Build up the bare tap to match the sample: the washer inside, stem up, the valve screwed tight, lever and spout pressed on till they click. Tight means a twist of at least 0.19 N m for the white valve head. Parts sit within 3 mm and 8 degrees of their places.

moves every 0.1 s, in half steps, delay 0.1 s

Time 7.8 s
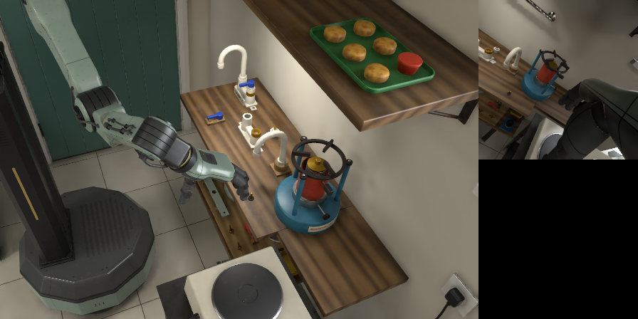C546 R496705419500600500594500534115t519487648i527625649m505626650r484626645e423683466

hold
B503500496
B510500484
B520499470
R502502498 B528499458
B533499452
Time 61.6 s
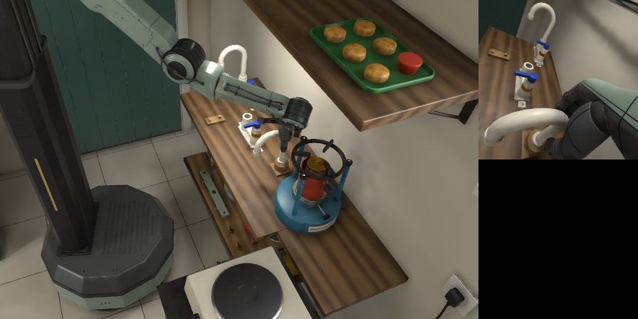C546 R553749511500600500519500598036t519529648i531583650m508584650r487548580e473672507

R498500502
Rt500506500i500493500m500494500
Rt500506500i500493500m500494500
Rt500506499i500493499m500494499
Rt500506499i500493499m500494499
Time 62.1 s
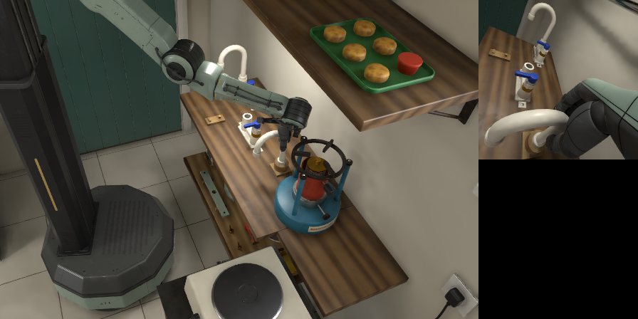C546 R553749512500600500519500598021t520535649i531574651m508575650r487548580e473673507

Rt500503500i500493500m500494500
Rt500501500i499499500m499500500
Rt500506498i499498499m500499499r500500499
R500498500t501512497i499497498m500498498r500500496
R500484500t501514496i499494498m500495498
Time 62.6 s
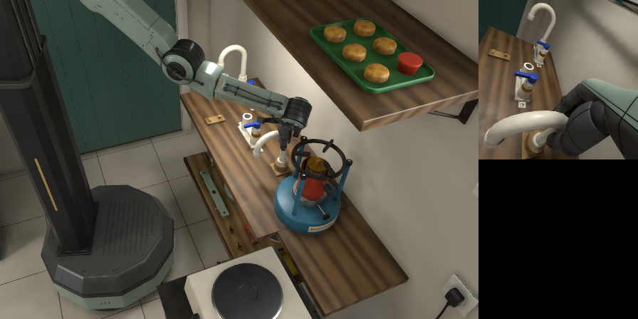C546 R553749512500600500519500598014t519537649i531570651m508571650r487548580e473673507

R498468500i499493497r500500496
R498462500t501513496i498492497m499493497r500500496
R498462502
R494462507r500501497
R490468518m500494498r500501497
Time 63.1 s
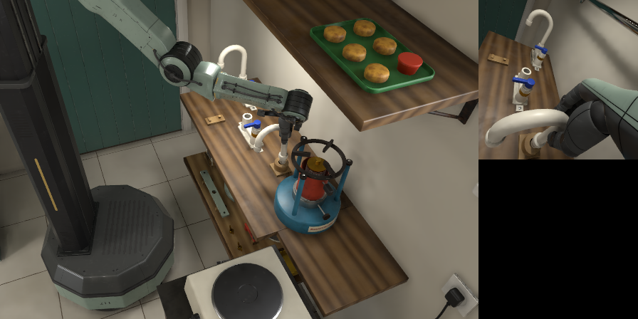C546 R553741512501600500519500598012t519539648i531569650m508571649r487548573e471675508

R483478541502500498500
R479488563505500497500r500501497
R478492575505500497500
R479492579505500495500
R480494577508500493500r500501498
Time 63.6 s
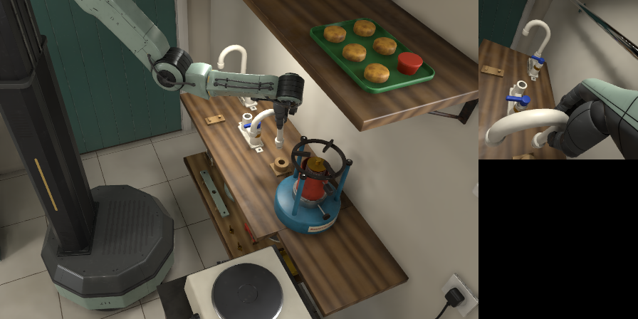C546 R548735525503600502519498598012t519539648i531569650m508571650r486550569e464685515

R478494577508500493500
R474492576507500495500
R468492575
R459492569
R450492563497500504500
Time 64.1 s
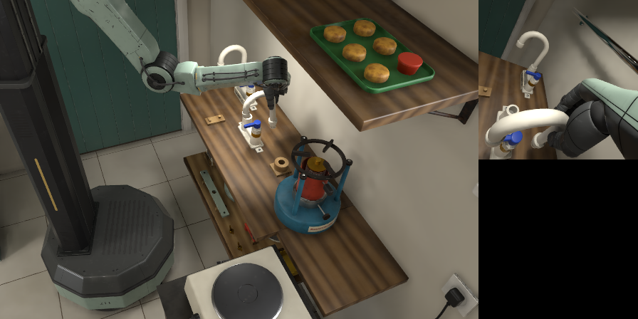C546 R542733546508599507519492598012t519539648i531569650m508571650r486551567e453694524

R443492556494500507500
R441494547494500511500
R448496534494500511500
R463496521494500507500
R481500510497500505500
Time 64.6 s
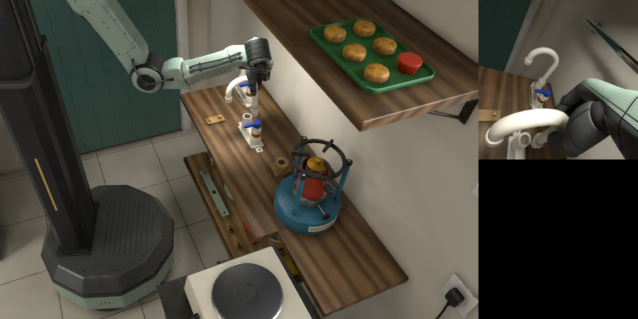C546 R527731560502600501519498598012t519539648i531569650m508571650r486551567e443700531

R495500503
hold
hold
hold
R500512500499500506500
